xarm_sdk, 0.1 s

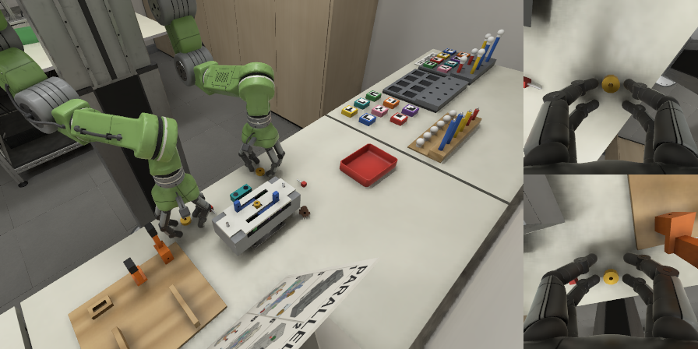R 400 -78 21, 0 0 -100, -21 -98 0, 37, tips 19 -26 147, 18 26 146, -18 26 147, -18 -26 147. L 373 185 16, 0 0 -100, -91 -41 0, 35, tips 18 26 146, 18 -25 146, -18 -26 147, -18 26 146. Base. Camera 857 -203 582, -56 45 -69, 66 75 -6
right.set_servo_cartesian([399.6, -78.5, 20.8, 179.8, 0.0, -12.2])
right.set_gripper_position(246)
right.move_thumb(18.5, -26.4, 146.5)
right.move_index(18.4, 26.1, 146.3)
right.move_middle(-18.4, 25.7, 146.5)
right.move_ring(-18.4, -25.7, 146.5)
left.set_servo_cartesian([372.8, 185.3, 15.9, -179.9, -0.2, -66.0])
left.set_gripper_position(237)
left.move_thumb(18.5, 25.6, 146.4)
left.move_index(18.4, -25.5, 146.3)
left.move_middle(-18.4, -25.8, 146.6)
left.move_ring(-18.4, 26.0, 146.1)
base.move(0.0, 0.0, 0.0)

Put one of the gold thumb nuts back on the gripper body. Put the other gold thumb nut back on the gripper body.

right.set_servo_cartesian([399.8, -78.3, 16.0, 179.9, -0.2, -12.2])
right.set_gripper_position(248)
right.move_thumb(18.5, -26.6, 146.7)
right.move_index(18.4, 26.5, 146.4)
right.move_middle(-18.4, 25.6, 146.6)
right.move_ring(-18.4, -26.0, 146.6)
left.set_servo_cartesian([372.7, 185.3, 15.9, -179.9, -0.2, -65.9])
left.set_gripper_position(235)
left.move_thumb(18.5, 25.7, 146.4)
left.move_index(18.4, -25.6, 146.2)
left.move_middle(-18.4, -25.9, 146.5)
left.move_ring(-18.4, 26.1, 146.0)
base.move(-0.1, -0.2, 0.0)
